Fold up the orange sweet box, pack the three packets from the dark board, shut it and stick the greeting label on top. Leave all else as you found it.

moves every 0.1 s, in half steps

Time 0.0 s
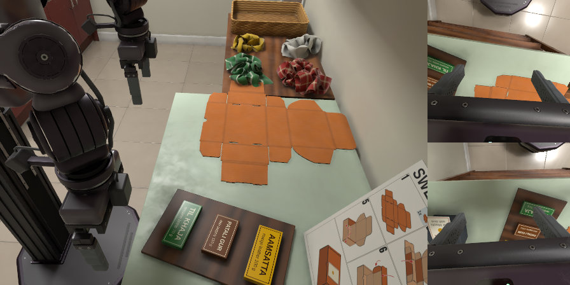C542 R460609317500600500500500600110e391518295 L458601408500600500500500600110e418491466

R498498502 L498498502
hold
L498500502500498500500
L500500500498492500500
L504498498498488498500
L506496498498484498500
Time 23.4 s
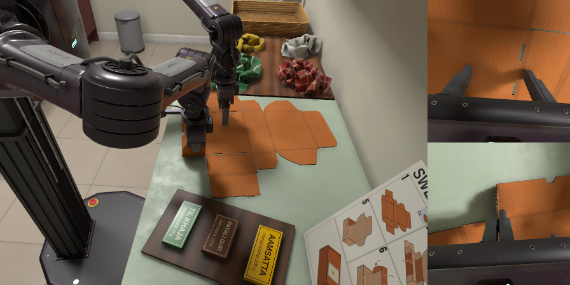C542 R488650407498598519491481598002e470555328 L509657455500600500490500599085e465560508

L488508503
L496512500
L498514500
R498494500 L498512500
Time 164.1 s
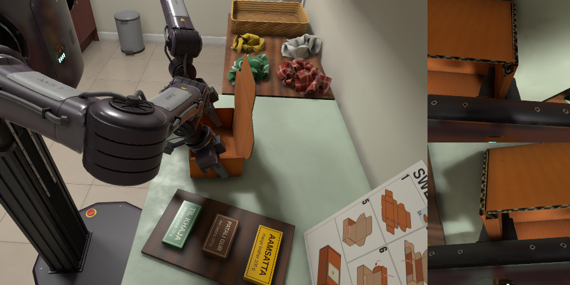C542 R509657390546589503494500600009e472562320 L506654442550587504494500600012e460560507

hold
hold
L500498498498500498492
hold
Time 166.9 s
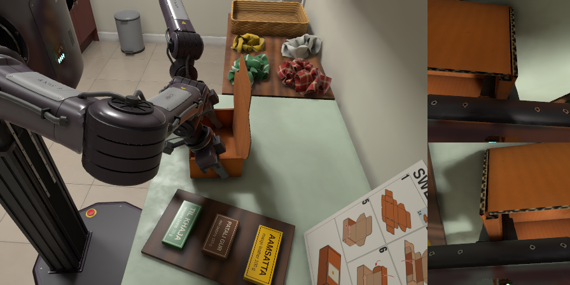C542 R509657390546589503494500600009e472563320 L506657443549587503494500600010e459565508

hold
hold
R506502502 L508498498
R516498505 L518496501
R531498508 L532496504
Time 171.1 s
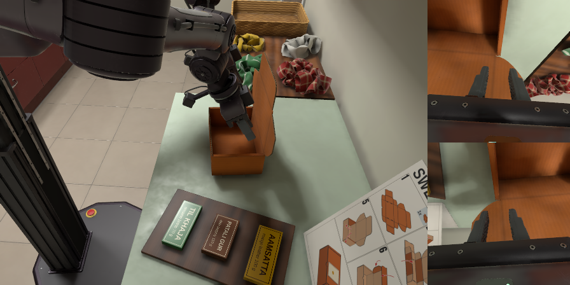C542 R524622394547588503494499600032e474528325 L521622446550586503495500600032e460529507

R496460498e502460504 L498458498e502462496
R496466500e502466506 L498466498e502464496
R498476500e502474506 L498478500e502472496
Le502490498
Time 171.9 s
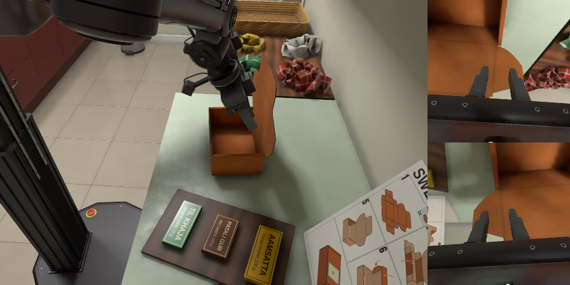C542 R524614393547588503494499600032e474519325 L521614445550586503495500600032e460521507

R475496453499500512500 L482484529501518510500
R456498404497496522535 L465472558503538520500
R461504386495484522500e453480413 L462468562503546520500e451460561
R475510385495470520500e449480423 L467472552505546520504
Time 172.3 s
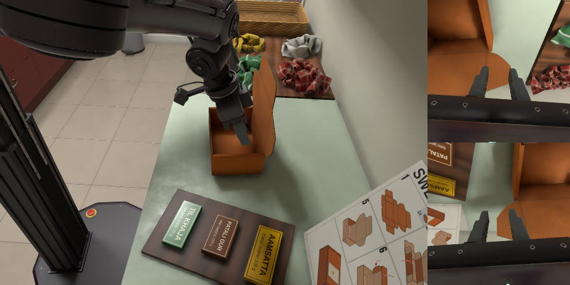C542 R518614380538593503491500600032e468517312 L517610454542591495513499599032e452515518

R498518396495454516500e454488439 L478480541507546518500
R519526407497442510500e463492458 L488490535509548516500
R527528416496438506500 L496496528511548511500
R527524420496436504500 L497498524511548509500
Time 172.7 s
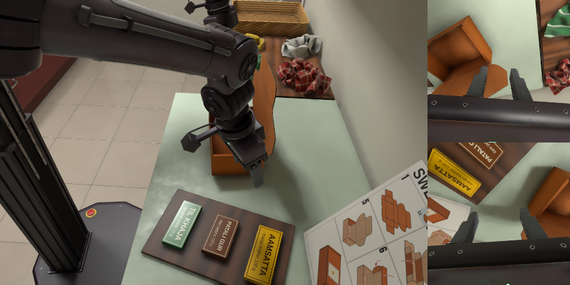C542 R520620356524596512450501587067e459514301 L513607463526596488552497586036e448510521

R525524420496436504500 L497498520511548509500
R523524420496436504500 L495496520511548509500
R523532422496438504500 L497496520513548509500
R522548425496442504500e526534533 L497498520513548509500
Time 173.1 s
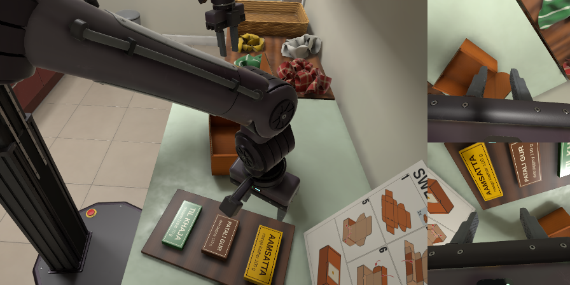C542 R526625340514597519419501558067e460515302 L513606467515598488577496564036e450507519

R515576449496460502500e528560538 L499500520511546509500e526482472
R505592476498480500500 L499498522511546509500
R500562494 L499496522511548509500
R496518500498498498500 L495498520510546507500
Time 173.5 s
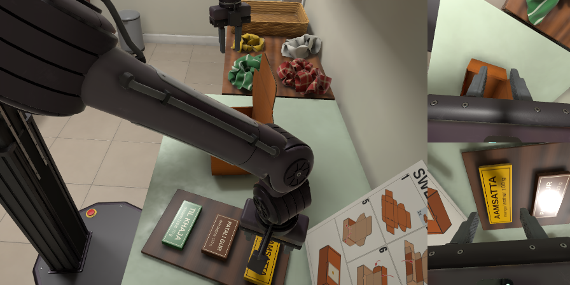C542 R529643331507598520406499535067e464527309 L513606472503600494596499527036e454504514

L495496514506528504500
hold
R496498500500500500500
hold
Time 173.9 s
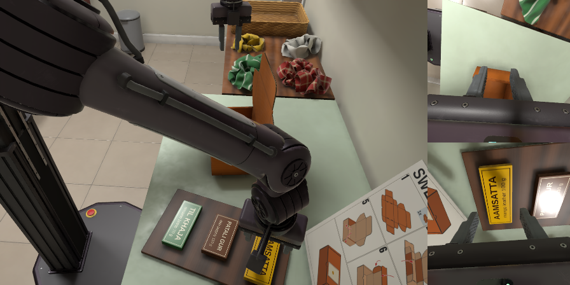C542 R529643331508598520406500535067e464526308 L513606474501600496599500515036e455502512

R498500502
L498500500
hold
R496496500 L494498500
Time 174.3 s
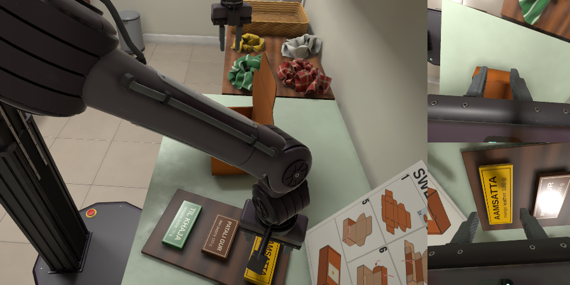C542 R529643331507598520406500535067e464527309 L513606474501600496599500515036e456503512

R494494500 L494498502
hold
hold
hold
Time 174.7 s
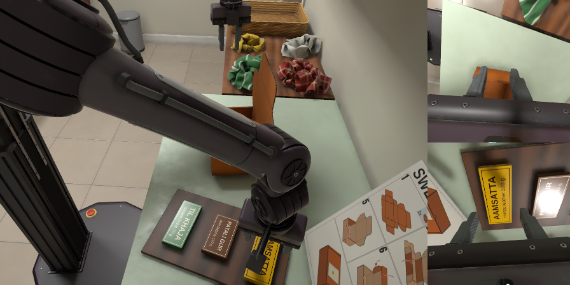C542 R528643331507598520406500535067e464526308 L513606474501600496599500515036e455503512

R498528502 L496500500
R500552504500502500500
R500550504
R500536502
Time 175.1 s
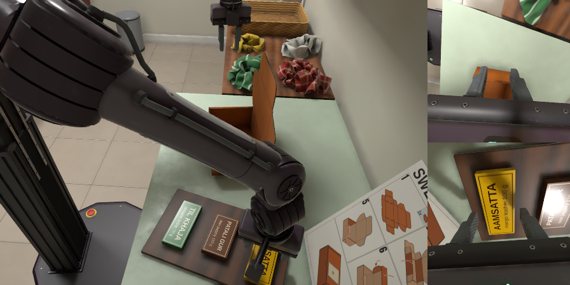C542 R529652331507598520407500536067e465533313 L513606474501600496599500515036e455503512

R496528502
R496520500
R496510500
R498502500
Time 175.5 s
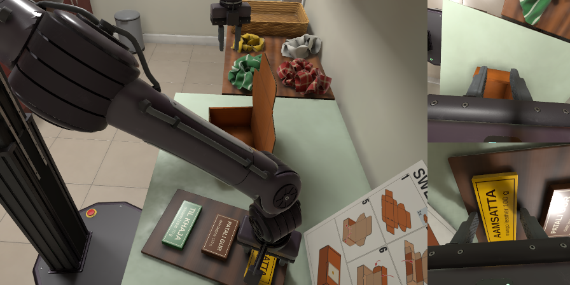C542 R529656331507598520407500536067e466537316 L512606474501600496599500515036e455503512

hold
R496498500500500500481
hold
hold
hold
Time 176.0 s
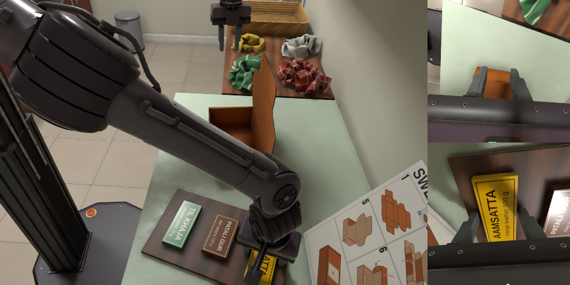C542 R529657331507598520407500536065e466537316 L513606474501600496599500515036e455503512

hold
hold
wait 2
R498444502498500500490
R496392506498498500500e496422458
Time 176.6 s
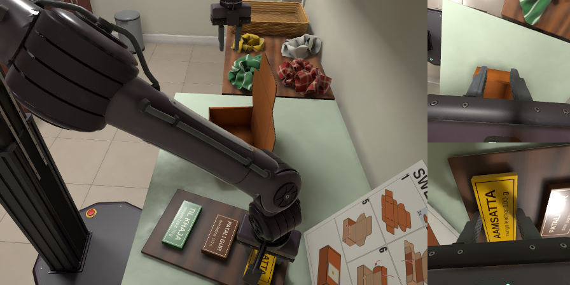C542 R529656331507598519407499536055e465534313 L513606474501600496599500515036e455503512

R488380527500492500500
R471402556500484502500
R459438593500474500500
R453474617500468500500
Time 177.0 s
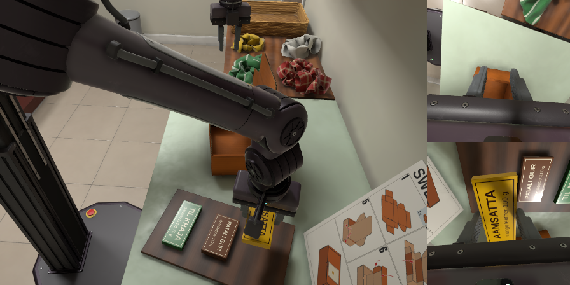C542 R525633340506598519404500528054e463519306 L512606474501600496599500515036e455503512

R449492627500464502500e528494538
R451494629500466502500e535496550
R461496628500472500500e538504560
R474496630500480500500e540510574
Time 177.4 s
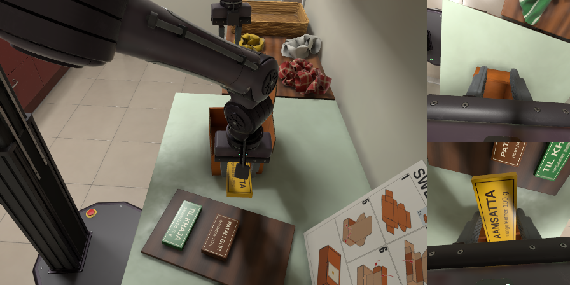C542 R514631371500598520400500500054e469519315 L513606474501600496599500515036e455503512

R488498631502490500500e541514586
R500500632
R504502632 L498498500
R506504628
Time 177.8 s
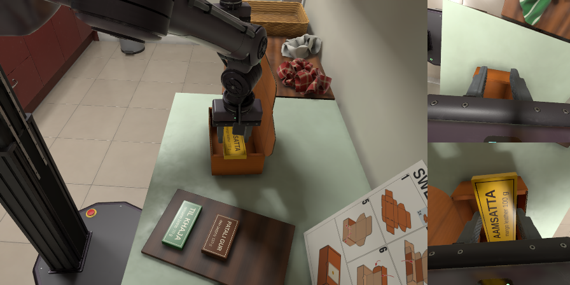C542 R514632400499598521400499495054e477523335 L512606474501600496599500515036e455503512

R504522608
R503546580500500498500
R502566540
R500578508
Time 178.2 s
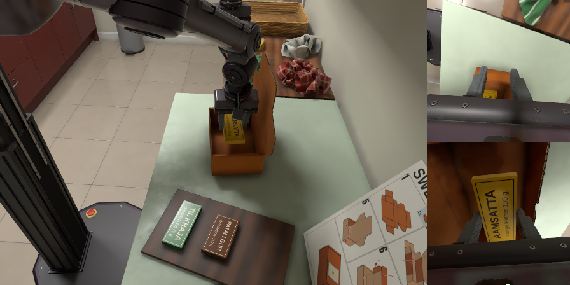C542 R515641419499598520400499495054e478532354 L512606474501600496599500515036e455502512

R500576494
R500566494
R500546496
R498526496
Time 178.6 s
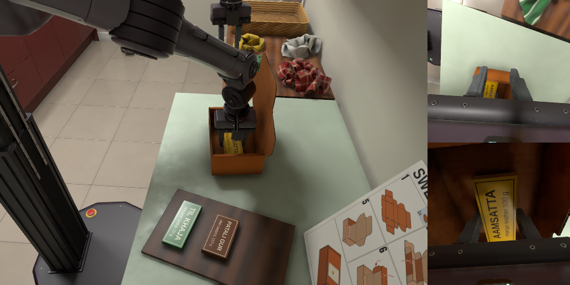C542 R515656419499598520400500495054e474542361 L513606474501600496599500515036e455502512

R498510496
hold
hold
hold
hold
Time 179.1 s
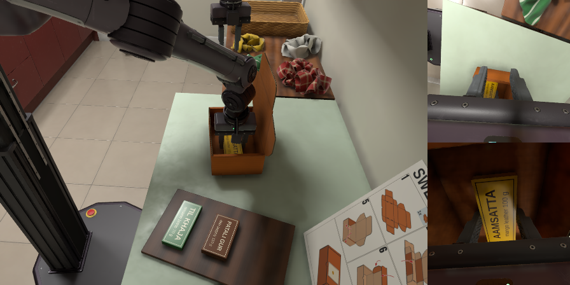C542 R515658419499598521400500495054e473543362 L512606474501600496599500515036e455502512

R496498496498498500514
hold
hold
hold
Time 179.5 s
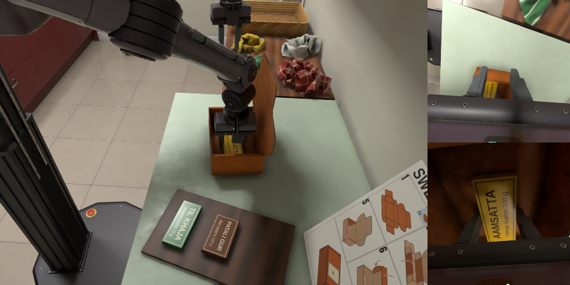C542 R515658419499598520400500495054e473543362 L512606474501600496599500515036e455502512

hold
hold
R498470496e510476493
R496418494e526440462
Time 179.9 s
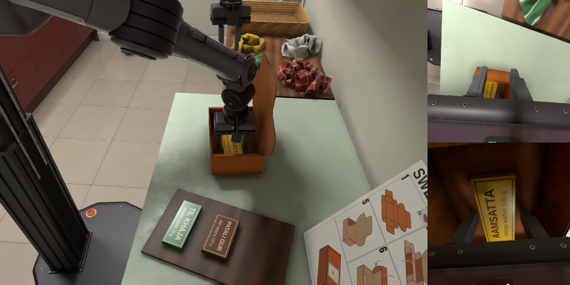C542 R515656419499598520400500495068e474541361 L513606474501600496599500515036e455502512

R495388480e526426436
R490392459e518430425
R488418429e505442416
R486454399e492464406
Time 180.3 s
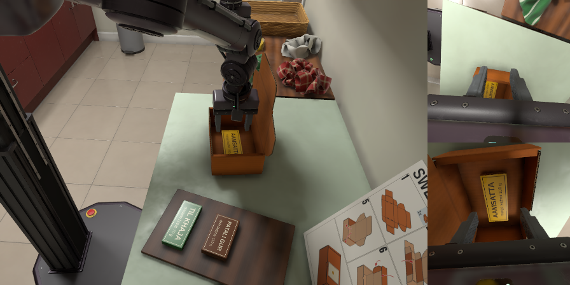C542 R514636413499598520400501495068e478525343 L512606474501600496599500515036e455503512

R485478377e480472399
R484486371e472472403
R479484375500504500494
R465486380500510500500
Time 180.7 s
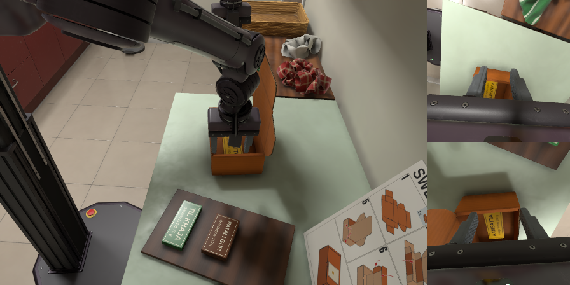C542 R510630383500598520400501496068e472519320 L513606474501600496599500515036e455502512

R445490387500518502500
R424494396500530502500
R406500403500540500500e412494405
R401506410500542500500e399506412
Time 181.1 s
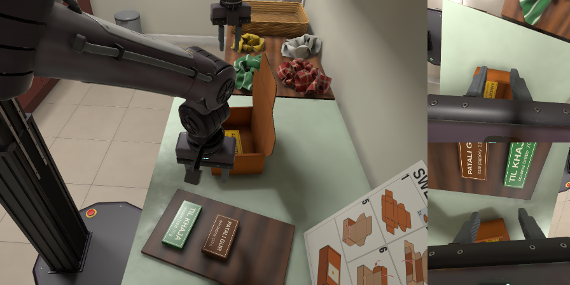C542 R495629359504598520402500518062e455517297 L513606474501600496599500515036e455502512

R420534431500534500500e418524441
R451580459500520500500e475536487
R481582483500510500500e513534513
R496542496
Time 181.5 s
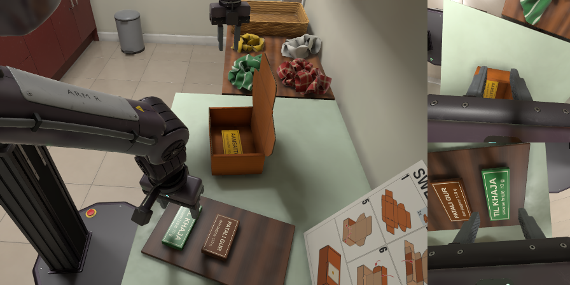C542 R483640349507598519406500534062e445523290 L512606473501600496599500515036e456503512

hold
hold
hold
hold
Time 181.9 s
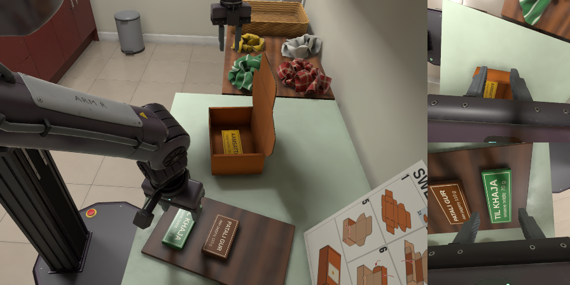C542 R483643349507598519407500535062e445523290 L512606474501600496599500515036e455503512

R498526504
R500552508
R498552506
R498536504500500500500e507528512
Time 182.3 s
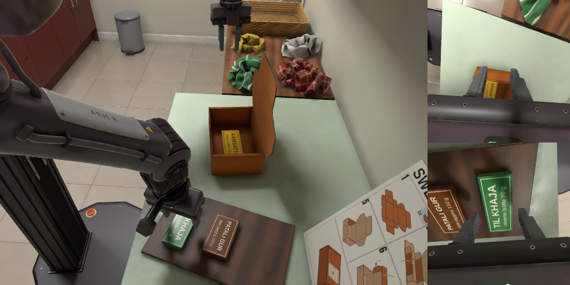C542 R483651350507598519406500535062e448528294 L513606474501600496599500515036e456503512

R496526502e503528510
R496522500
R498512500
hold
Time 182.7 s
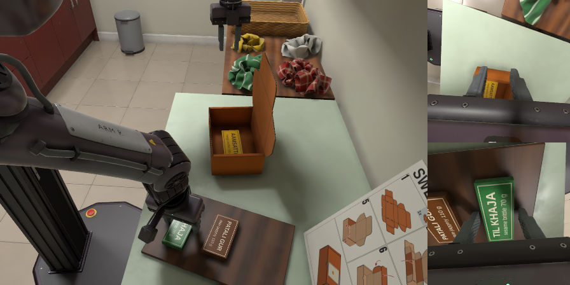C542 R483656350507598519406500535062e449532295 L512606474501600496599500515036e455503512

hold
R498498500500500500480
hold
hold
hold
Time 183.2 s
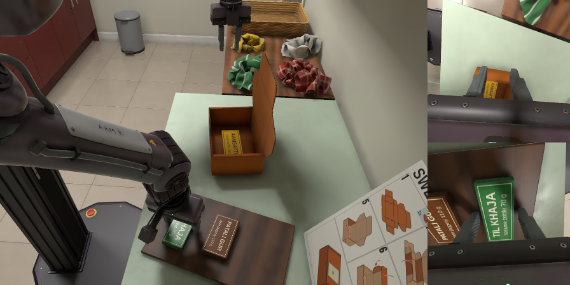C542 R483656350507598519406500535062e449532295 L512606474501600496599500515036e455503512

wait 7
R498498500500500500490
hold
hold
hold
hold
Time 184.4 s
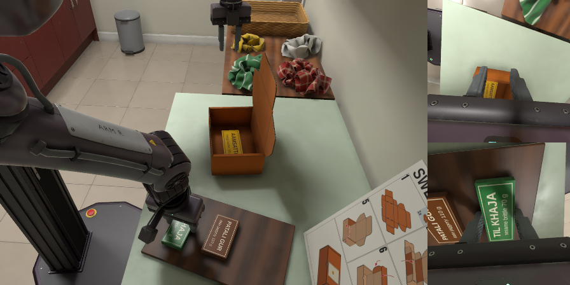C542 R483656350507598519406500535049e449532295 L512606474501600496599500515036e455503512

hold
hold
R498446502
R502394504500498500500
R523384521500490500500
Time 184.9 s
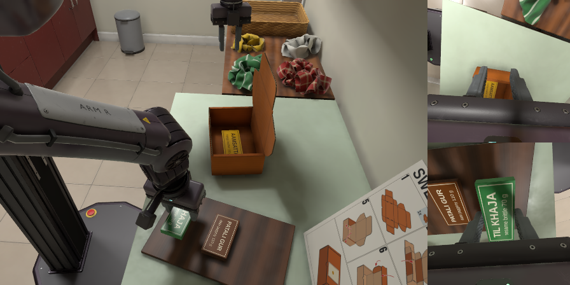C542 R484642350507598519406500534049e445527291 L513606474501600496599500515036e455503512

R546404539500478500500e531464514
R576440562500468500500e573482552
R597476580500462500500e597498582
R596494595500462500500
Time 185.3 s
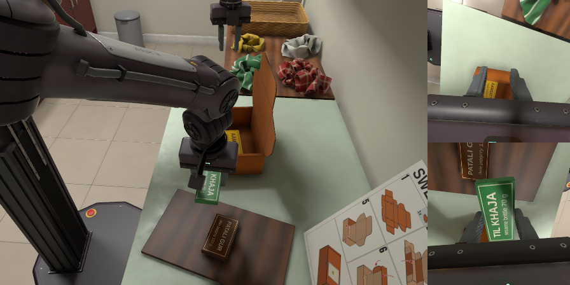C542 R502632365502598521400500509049e457522300 L513606474501600496599500515036e456503512

R582494601500466498500
R555494615500478498500
R529496626500490498500
R512500632500496498500e545516610
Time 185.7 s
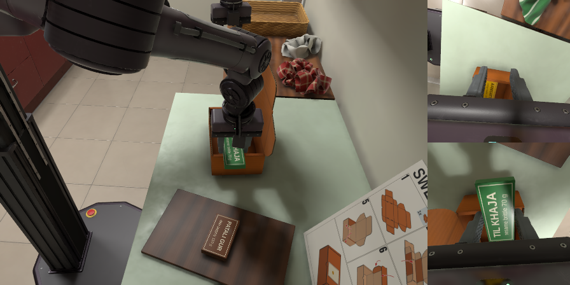C542 R513632391499598521400500495049e473525323 L513606474501600496599500515036e455502513

R506502632e537516616
R507510626
R507526612500500500500
R502552568
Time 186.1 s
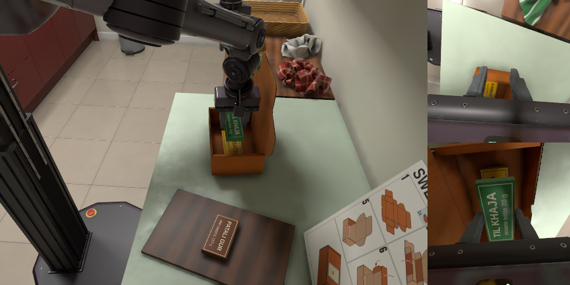C542 R515636418498598520400499494049e478530347 L513606474501600496599500515036e455502512

R501572524
R500576498
R500568492
R498546494
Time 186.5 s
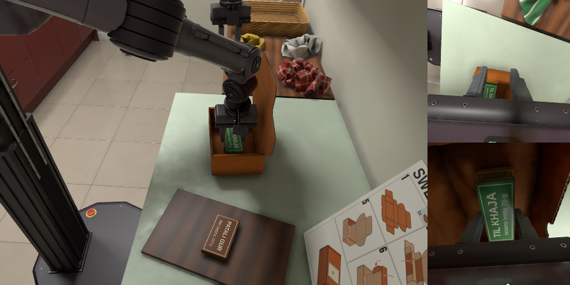C542 R515652419498598521400499495049e475541358 L512606474501600496599500515036e455502512

R498526496
R498510498
hold
hold
hold
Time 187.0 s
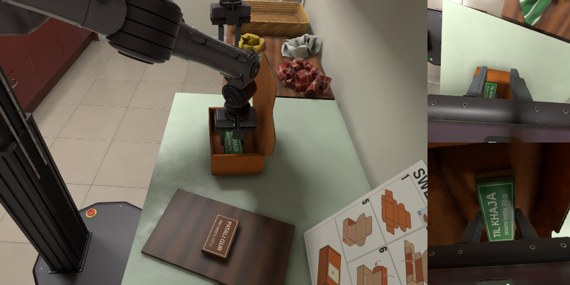C542 R515654419499598521400500495049e474543360 L512606474501600496599500515036e455502512

R498498498
hold
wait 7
R498498498500500500514
hold
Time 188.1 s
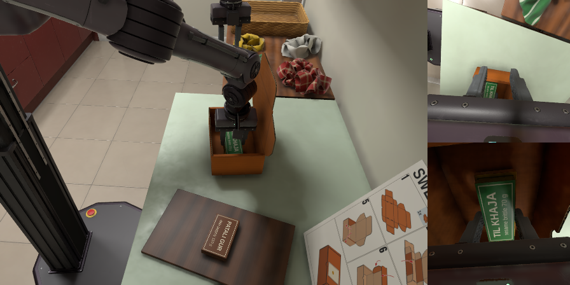C542 R516654419499598521400500495049e474543360 L512606474501600496599500515036e455502512

hold
R496498496
hold
hold
